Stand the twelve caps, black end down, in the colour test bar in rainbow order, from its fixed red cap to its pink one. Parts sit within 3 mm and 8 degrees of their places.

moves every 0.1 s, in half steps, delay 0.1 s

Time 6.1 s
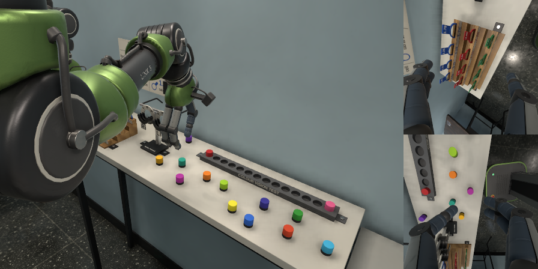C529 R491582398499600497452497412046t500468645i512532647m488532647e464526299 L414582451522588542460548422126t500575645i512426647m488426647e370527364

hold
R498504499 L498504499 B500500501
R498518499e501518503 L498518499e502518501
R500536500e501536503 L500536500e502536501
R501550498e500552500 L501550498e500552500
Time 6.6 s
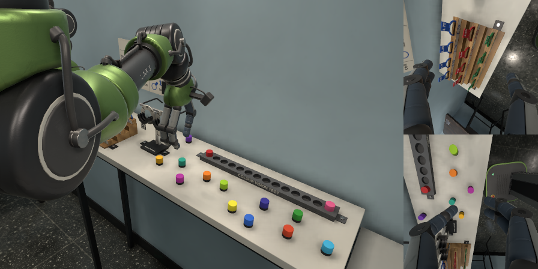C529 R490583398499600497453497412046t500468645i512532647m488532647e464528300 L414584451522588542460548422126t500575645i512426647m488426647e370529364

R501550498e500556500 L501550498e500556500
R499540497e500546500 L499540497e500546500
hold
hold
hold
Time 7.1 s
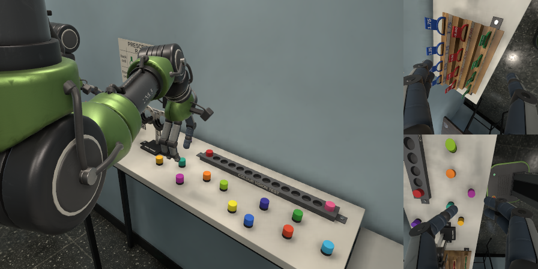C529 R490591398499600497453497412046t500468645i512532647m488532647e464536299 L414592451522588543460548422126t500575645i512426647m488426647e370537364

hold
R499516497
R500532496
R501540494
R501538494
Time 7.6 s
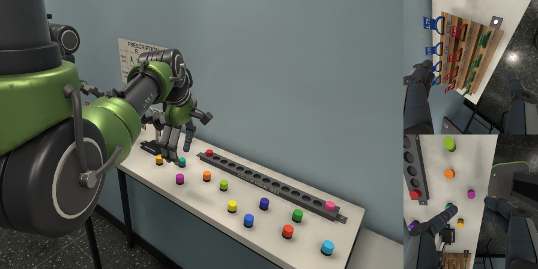C529 R490595397498600497453496412046t500468645i512532647m488532647e464536299 L414592451522588542460548422126t500575645i512426647m488426647e370537364

R500524496
hold
hold
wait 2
R499508497t500505500i500495500m500495500
R499518497
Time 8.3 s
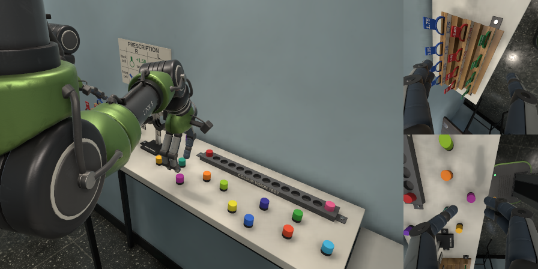C529 R491598397499600497453497412046t500468645i512532647m488532647e464536299 L414592451522588542460548422126t500575645i512426647m488426647e370537364

R499530497i500495500m500495500
R498536499t500505500i500495500m500495500
R500540500t500504500i500495500m500495500
R498540499t500504500i500495500m500495500
R499536497t500504500i500495500m500495500
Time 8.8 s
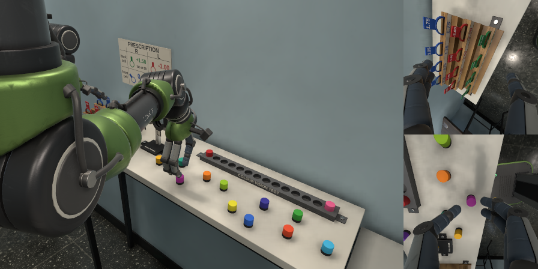C529 R491605397499600497453497412031t500475645i512524647m488524647e464536300 L414592451522588542460548422126t500575645i512426647m488426647e370537364

R499530497t500504500i500495500m500495500
R499520497t500504500i500495500m500495500
R499514497t500504500i500495500m500495500
Rt500504500i500495500m500495500
Rt500504500i500495500m500495500
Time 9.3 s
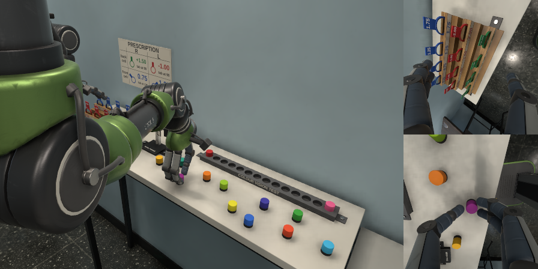C529 R491610397499600497453497412019t500481645i512517647m488517647e464536301 L414592451522588542460548422126t500575645i512426647m488426647e370537364

Rt500504500i500495500m500495500
Rt500502500i500495500m500495500
Rt500502499i500498499m500498499
Rt500507497i500495497m500495497
R498492499t500512495i500492496m500492496
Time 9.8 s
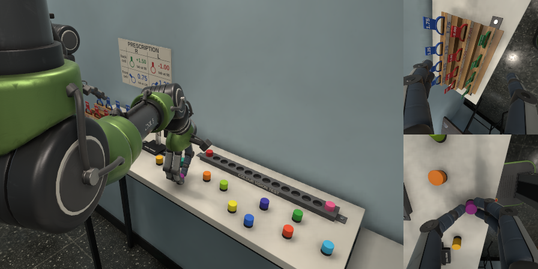C529 R491610397499600497453497412014t500483646i512513647m488513647e464536301 L414592451522588542460548422126t500575645i512426647m488426647e370537364

R498480499t500513495i500491496m500491496
R507464497500502500500
R520446494500506500500t500511496
R549440486500514500500
R579442479500522500500
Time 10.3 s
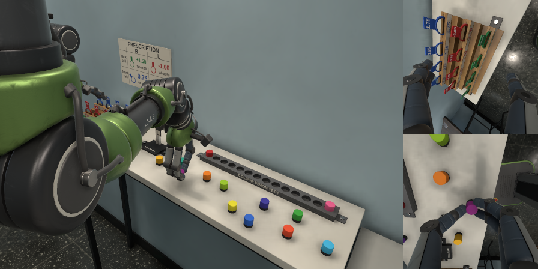C529 R492604397498600497451497413011t500485645i512513646m488513646e463536300 L414592451522588542460548422126t500575645i512426647m488426647e370537364

R610454472498530499500
R627466467498536499500
R638478464498538499500
R641484463499538497500
R642488462499538497500
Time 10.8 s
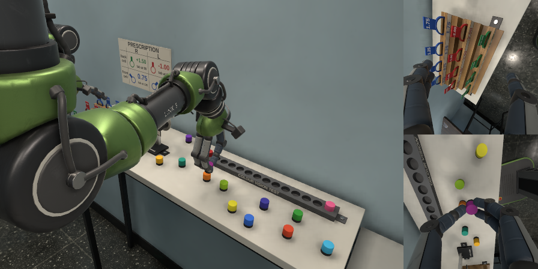C529 R515597391497600497433496426011t500485645i512513646m488513646e463536305 L414592451522588542460548422126t500575645i512426647m488426647e370537364

R642488462499538497500
R642490462498538499500
R642488462498538499500
R642492462499538497500
R640494461499538497500
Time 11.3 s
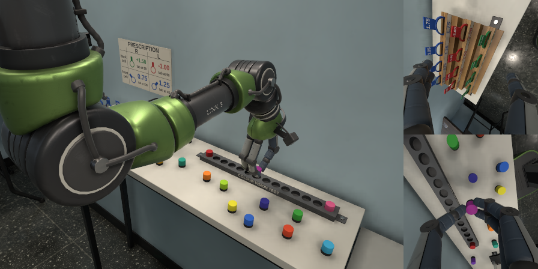C529 R543595383497600497416496446011t500485645i512513646m488513646e471537315 L414592451522588542460548422126t500575645i512426647m488426647e370537364

R637500463501536498500
R629506463501534498500
R610522468501530498500
R583540474501522498500
R551550483500514500500
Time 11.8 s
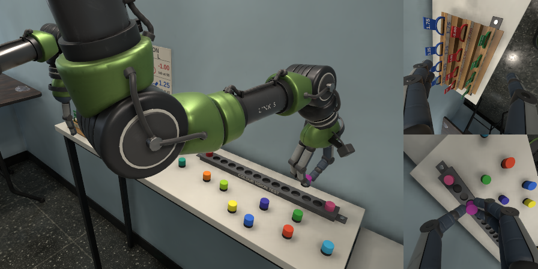C529 R570597377496600499406496467011t500485645i512513646m488513646e485534323 L414592451522588542460548422126t500575645i512426647m488426647e370537364

R525550490
R509536496
R501522498
hold
hold
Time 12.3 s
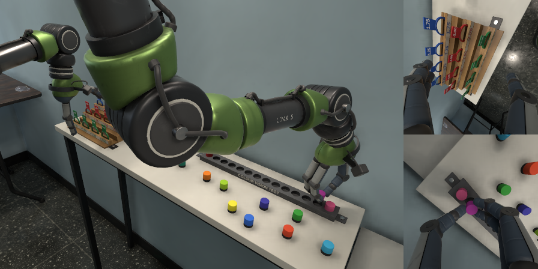C529 R575605375496600499404496471011t500485645i512513646m488513646e488533325 L414592451522588543460548422126t500575645i512426647m488426647e369537364

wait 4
R497496501
hold
hold
hold
R499504497
R499508497
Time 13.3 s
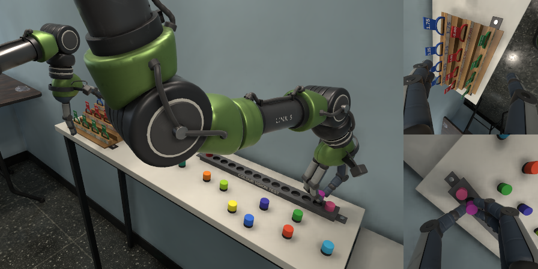C529 R574605375496600499404496471011t500485645i512513646m488513646e488533325 L414592451522588543460548422126t500575645i512426647m488426647e370537364

R499514497
R498516499
R498516499
R497514498
hold
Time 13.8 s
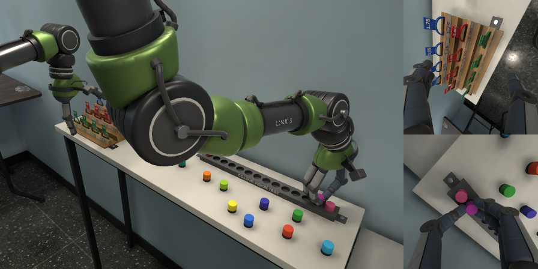C529 R575608375496600499404496471011t500485645i512513646m488513646e488533325 L414592451522588543460548422126t500575645i512426647m488426647e370537364

R497504498
hold
R498500499
hold
hold
Rt500505498i500496498m500495498
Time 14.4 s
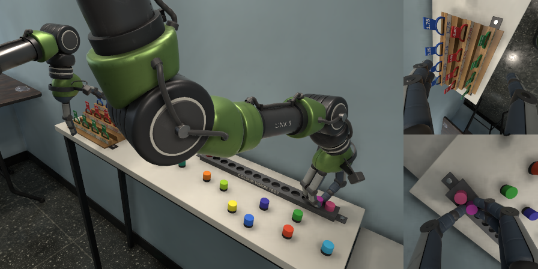C529 R574609375496600499404496471012t500484645i512513646m488513646e489533325 L414592451522588543460548422126t500575645i512426647m488426647e370537364

Rt500499500i500499500m500499500
R498498499500498500500t500498500i500501500m500501500
R498496499t500497500i500503500m500503500
R497484498t500497500i500504500m500504500
R494468494500502500500t500492500i500510500m500510500
R483452485498502499500t500491500i500511500m500511500
R467444470497502498500t500493500i500508500m500508500
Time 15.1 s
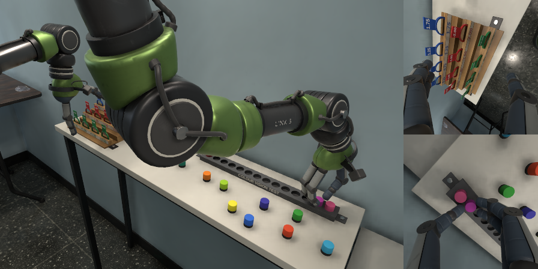C529 R574605374496600499404496471028t500476645i512521646m488522646e487533324 L414592451522588542460548422126t500575645i512426647m488426647e370537364

R442446449494500499500
R420454428492500497500
R406468417490500496500i500501500
R405484414490500496500
R416508426492500497500
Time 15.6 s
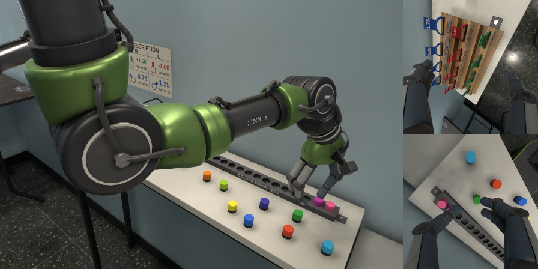C529 R559597361499600494404497471035t500473645i512526646m488525646e470537313 L414592451522588543460548422126t500575645i512426647m488426647e370537364

R435528442494500499500t500500501
R460540463496500500500
R479542480
R493530493
hold
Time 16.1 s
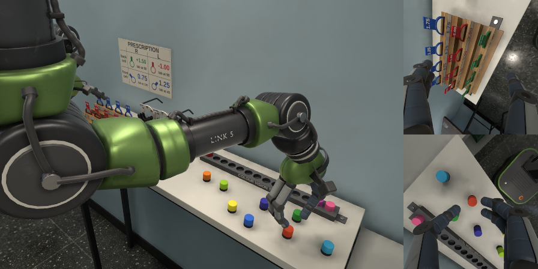C529 R551603354499600491404497471036t500473646i512526646m488526646e462537308 L414592451522588542460548422126t500575645i512426647m488426647e370537364

hold
hold
hold
R498512496t500506500i500496500m500495500
R498524496
R498532496t500506500i500496500
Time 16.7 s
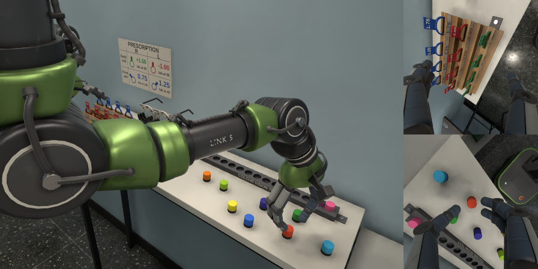C529 R551605354499600491404497471032t500475646i512525646m488524646e462537308 L414592451522588543460548422126t500575645i512426647m488426647e370537364

R498528499t500506500i500496500m500495500
R498520499t500506500i500496500m500495500
R498514499t500506500i500496500
Rt500506500i500496500m500495500
Rt500506500i500496500m500495500
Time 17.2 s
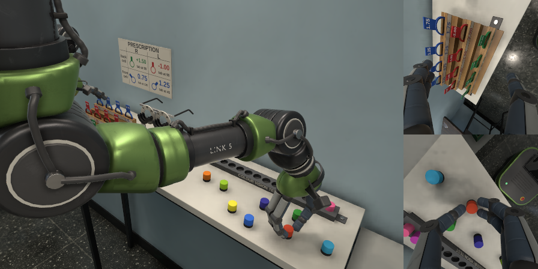C529 R551610354499600491404497471017t500484646i512519646m488517646e462537309 L414592451522588543460548422126t500575645i512426647m488426647e370537364

Rt500501499i500496500m500500501
Rt500500499i500496500m500500499
Rt500505498i500498499m500496498
Rt500511496i500496498m500492497
Rt500512496i500495498m500492498
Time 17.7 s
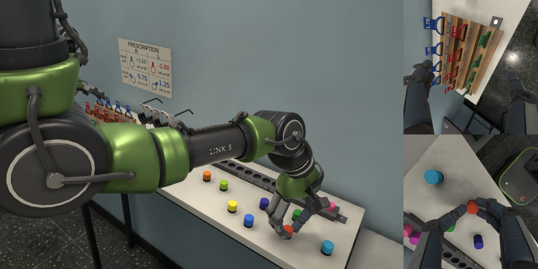C529 R551610354499600491404497471013t500486645i512516647m488516646e462537309 L414592451522588542460548422126t500575645i512426647m488426647e370537364

R498496499i500494498
R498486499t500509497m500491498
R497472501i500493498m500491497
R491452514500496500500
R484440530500490500500
